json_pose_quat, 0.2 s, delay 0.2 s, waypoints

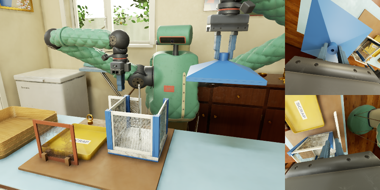R 495 -295 221, 1 0 -100, -97 24 -1, 17. L 698 72 386, 0 0 -100, 0 -100 0, 31. Camera 1340 -159 455, -95 -4 -30, -4 100 -1
{"right": {"position": [0.495, -0.295, 0.221], "rotation": [0.003, -0.617, 0.787, -0.004], "gripper": 0.017}, "left": {"position": [0.698, 0.072, 0.386], "rotation": [0.002, -1.000, 0.000, 0.002], "gripper": 0.031}}

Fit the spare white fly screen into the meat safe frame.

{"right": {"position": [0.472, -0.278, 0.221], "rotation": [0.002, -0.614, 0.789, -0.002]}, "left": {"position": [0.699, 0.072, 0.387], "rotation": [0.001, -1.000, 0.000, 0.000], "gripper": 0.000}}
